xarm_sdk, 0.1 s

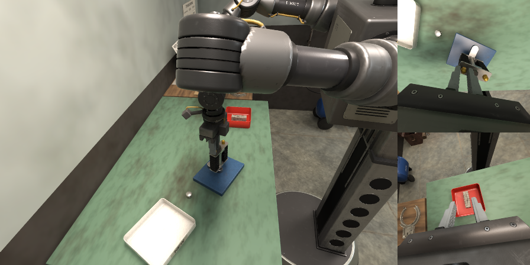R 483 -154 181, -64 -8 -77, -12 99 0, 36. L 447 243 158, 0 0 -100, -15 -99 0, 17. Camera 299 743 640, 29 -73 -62, -94 -32 -7
right.set_servo_cartesian([482.7, -153.9, 181.4, -179.8, -40.0, -173.2])
right.set_gripper_position(280)
left.set_servo_cartesian([447.2, 243.1, 158.5, 179.9, 0.1, -8.3])
left.set_gripper_position(132)

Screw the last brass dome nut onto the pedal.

right.set_servo_cartesian([482.6, -153.7, 181.3, -179.8, -39.9, -173.1])
left.set_servo_cartesian([447.4, 243.3, 158.3, 179.9, 0.1, 22.7])
